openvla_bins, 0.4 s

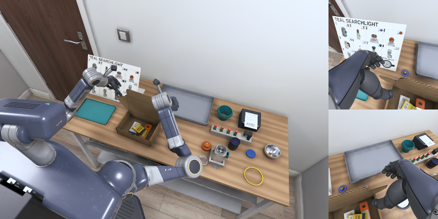R 1 -22 1102, -38 26 89, 86 -24 44, 74, tips 15 3 124, 21 92 126, 4 91 125, -12 92 122, -27 93 108. L -258 -114 1166, 47 57 67, 26 63 -73, 74, tips 15 -2 124, 21 -91 125, 4 -91 125, -13 -92 121, -27 -89 109. Base. Camera 1123, 1 -60 -80

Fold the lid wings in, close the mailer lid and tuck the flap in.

120 123 140 127 128 129 196 128 128 128 128 128 128 128 128 128 128 128 128 128 128 128 142 131 136 128 128 127 196 128 128 128 128 128 128 128 128 128 128 128 128 128 128 128 128 128 128
